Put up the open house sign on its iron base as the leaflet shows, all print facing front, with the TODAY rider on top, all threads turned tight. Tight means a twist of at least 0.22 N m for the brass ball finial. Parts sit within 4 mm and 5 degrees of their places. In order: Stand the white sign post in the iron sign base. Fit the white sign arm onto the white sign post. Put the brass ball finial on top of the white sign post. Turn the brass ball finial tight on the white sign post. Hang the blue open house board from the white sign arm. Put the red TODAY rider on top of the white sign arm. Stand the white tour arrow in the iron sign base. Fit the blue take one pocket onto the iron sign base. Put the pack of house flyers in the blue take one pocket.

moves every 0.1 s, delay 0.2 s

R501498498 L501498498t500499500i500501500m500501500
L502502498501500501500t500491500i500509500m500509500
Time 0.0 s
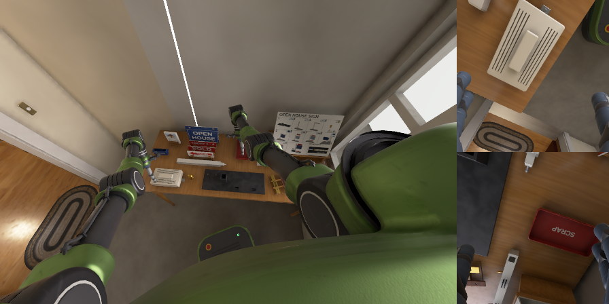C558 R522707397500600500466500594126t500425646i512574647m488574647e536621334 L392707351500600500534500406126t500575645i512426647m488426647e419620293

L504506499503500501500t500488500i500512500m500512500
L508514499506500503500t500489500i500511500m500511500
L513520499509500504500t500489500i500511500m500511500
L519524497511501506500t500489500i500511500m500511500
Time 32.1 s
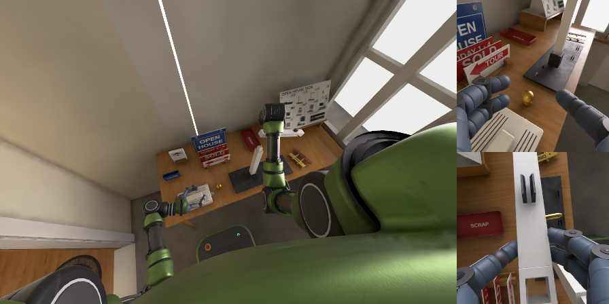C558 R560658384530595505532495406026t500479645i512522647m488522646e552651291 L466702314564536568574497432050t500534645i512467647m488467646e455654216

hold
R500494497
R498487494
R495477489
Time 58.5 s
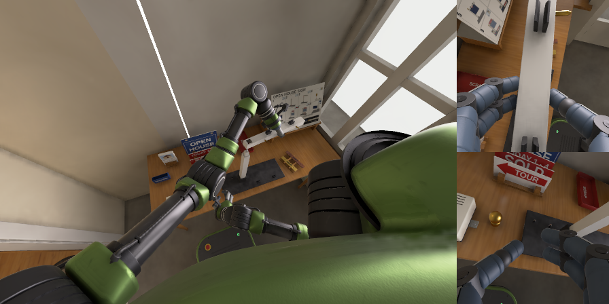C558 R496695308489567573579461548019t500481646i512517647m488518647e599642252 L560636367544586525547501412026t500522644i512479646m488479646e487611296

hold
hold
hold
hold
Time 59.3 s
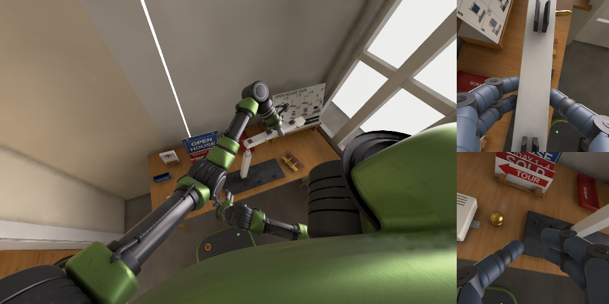C558 R497695308489567573579461548019t500481646i512517647m488518647e600641251 L562636368544586525546501411026t500522644i512479646m488479646e488611297

L502502498500502500500
L502505497500504500500
L503510496500506500500
L504515496500507500500
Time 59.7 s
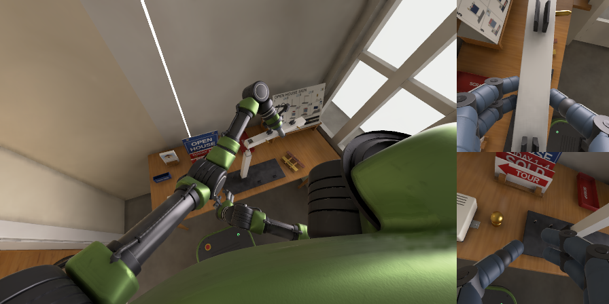C558 R497695308489567573579461548019t500481646i512517647m488518647e599641251 L562637367544586524545501411026t500522644i512479646m488479646e488610297

L505518497500507500500
L505519497500506500500
L503515497
L501511497
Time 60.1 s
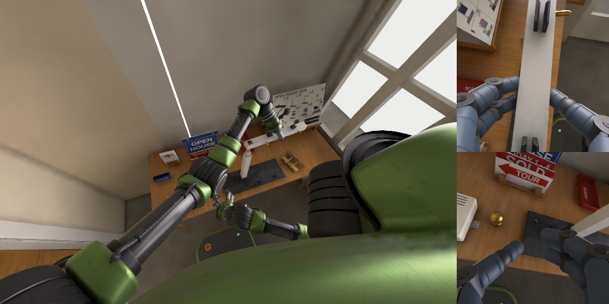C558 R497696308489567573579461548019t500481646i512517647m488518647e599641251 L564643367546586520538501407026t500522644i512479646m488479646e489608298

L499505498501501500500
hold
hold
hold
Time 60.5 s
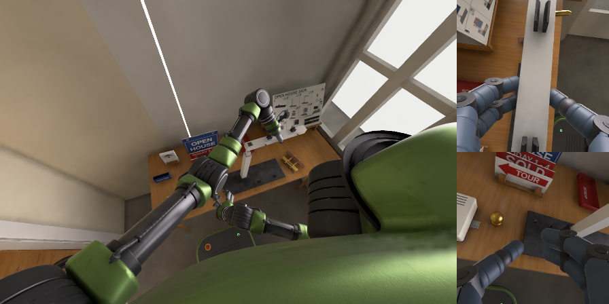C558 R497695308489567573579461548019t500481646i512517647m488518647e599641251 L564646367546586519536502407026t500522644i512479646m488479646e489608298

L499499498
L499501497499500500500
L499503496
L499505497
L499505497
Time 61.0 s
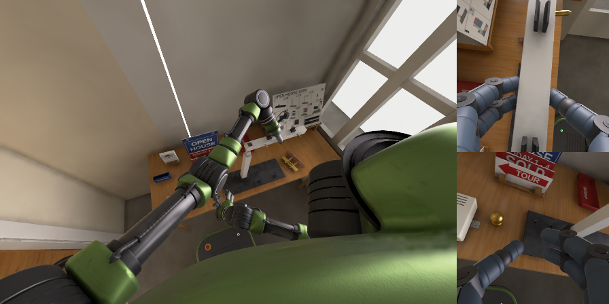C558 R497695308489567573579461548019t500481646i512517647m488518647e599641251 L564647366546587519536501407026t500522644i512479646m488479646e489608298

L499505498500500499500
L499505498t500477491m500523490
L498506498
L498506498
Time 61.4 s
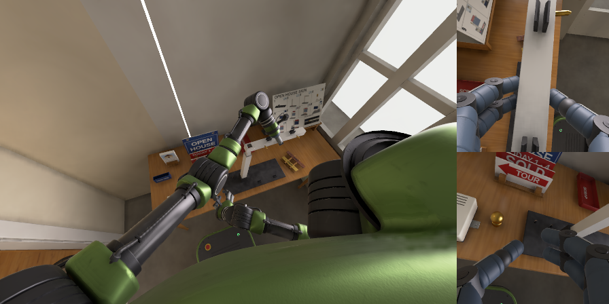C558 R497695308489567573579461548019t500481646i512517647m488518647e599641251 L564649366547586518536501407026t500522644i512480646m488479646e489609297

L499506498
L499505499
L499505498
L499505499
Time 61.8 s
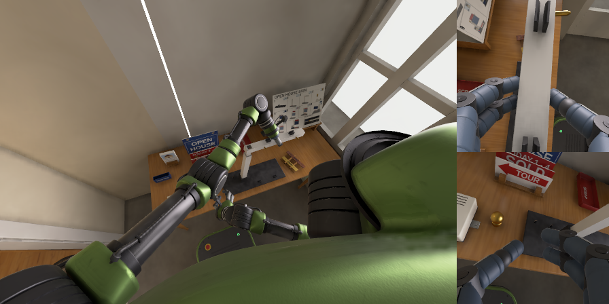C558 R497695308489567573579461548019t500481646i512517647m488518647e599641251 L564651366547586518536500407026t500522644i512480646m488480646e488609297

L499506498
L499506498
L499506498
L499506498
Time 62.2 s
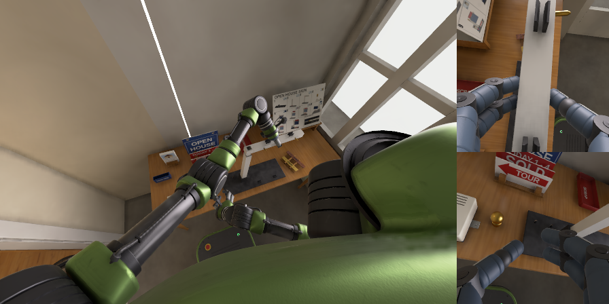C558 R497695308489567573579461548019t500481646i512517647m488518647e599641251 L564654366547586519536501407026t500522644i512480646m488480646e488610297

L499506498
L499506498
L499506499
L499506499
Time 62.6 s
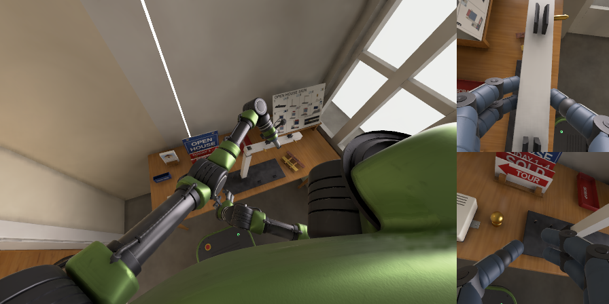C558 R497696308489567573579461548019t500481646i512517647m488518647e599641251 L564656366547586518536501407026t500523644i512480646m488480646e488610297

L499506499
L499506498
L499506498
L499506498
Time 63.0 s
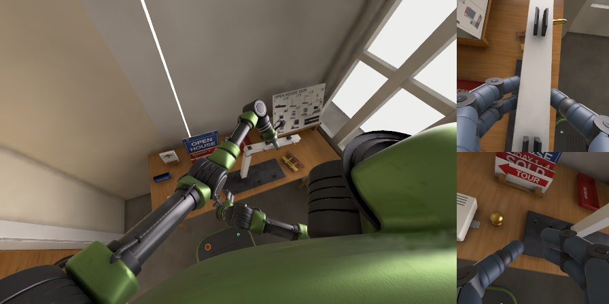C558 R497696308489567573579461548019t500481646i512517647m488518647e599641251 L564659366547586518536501407026t500523645i512480646m488480646e488610297

Lt500476490m500521491
hold
hold
hold
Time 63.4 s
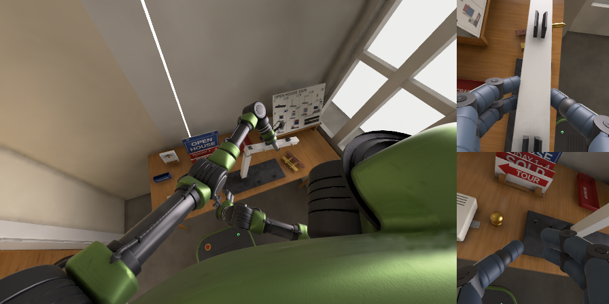C558 R497695308489567573579461548019t500481646i512517647m488518647e599641251 L564661366547586518536501407026t500523645i512480646m488480645e488610297

L500498499
L500496499
L500494498
L499491498
L499489498
L499487498
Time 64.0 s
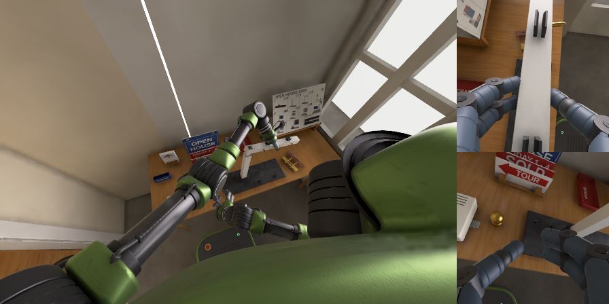C558 R497696308489567573579461548019t500481646i512517647m488518647e599641251 L564659366547586518536501407026t500523645i512480646m488480645e488610297

L499486498
L499487498
L499490499
L499492499
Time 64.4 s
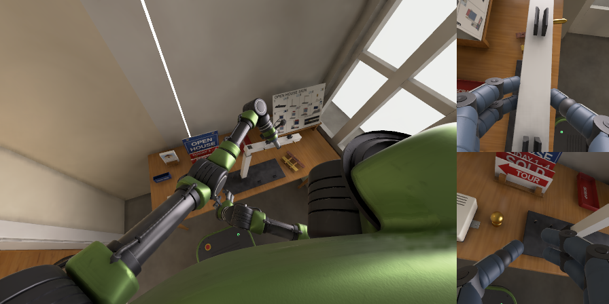C558 R497695308489567573579461548019t500481646i512517647m488518647e599641251 L564655366547586519536501407026t500523645i512480646m488480645e488610297

hold
hold
L499498498
hold
